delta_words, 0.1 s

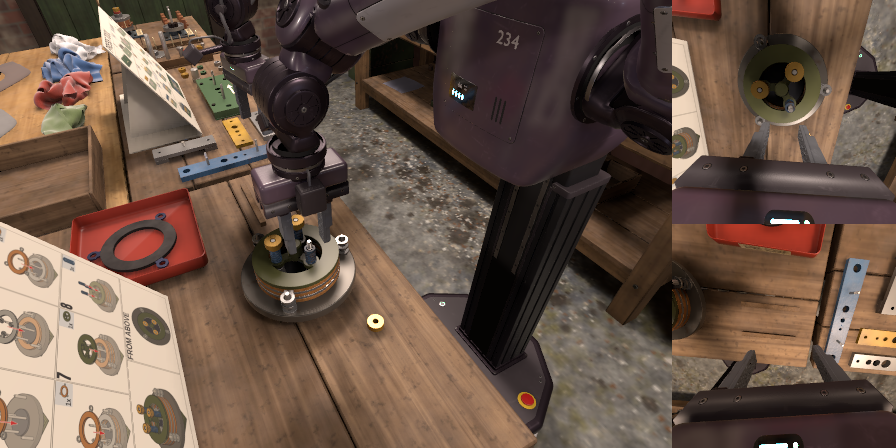R -176 365 729, 0 100 0, -60 1 80, 80. L -58 386 406, 0 100 0, 91 0 42, 40. Base. Camera 537, -3 66 75, 100 5 0

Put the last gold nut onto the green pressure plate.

R right 0 L right 29 down 1 near 14 ccw 25
